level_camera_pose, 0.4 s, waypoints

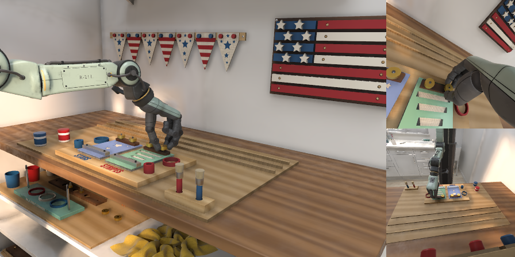R -87 314 1037, 2 100 3, 83 -3 55, 17, tips 18 37 148, 31 73 150, 8 73 149, -13 52 67. Base. Camera 380, 0 24 97, 100 -2 0
R478579509502600503583497555017t500500500i500500500m500500500r500500500 B500500500

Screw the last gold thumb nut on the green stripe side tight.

R478579509503600501598497518003t503513496i499493498m500494498
